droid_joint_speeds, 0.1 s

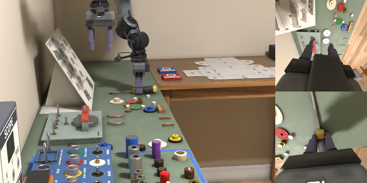R joints 27 13 -109 77 -34 -50 -39, 127 -32 19, 0 -1 -100, -6 -100 1, 29. L joints 65 49 -109 121 -64 -34 59, 278 220 250, 0 1 -100, -99 15 0, 52. Torso joints 715. Base. Camera 267 1793 526, -7 -96 -27, -100 8 -2

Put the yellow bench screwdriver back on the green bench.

[-0.01, -0.02, -0.02, -0.05, 0.04, 0.03, -0.02, 1.00, 0.00, 0.00, 0.00, 0.01, 0.00, 0.00, 0.00, 0.45, -0.001, 0.000, 0.000, 0.00]
